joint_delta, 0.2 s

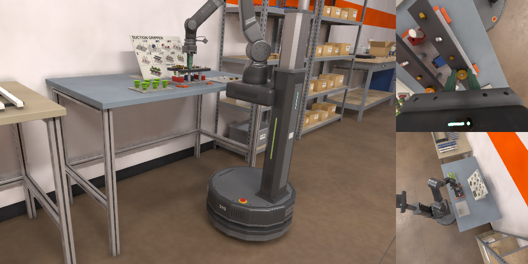R joints -50 27 107 0 45 -13, 352 245 963, 0 0 -100, -89 46 0, 25. Torso joints 490. Base. Camera -880 1415 1153, 66 -68 -33, -70 -71 5

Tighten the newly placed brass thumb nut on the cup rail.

R499501499499501746475 B500500500
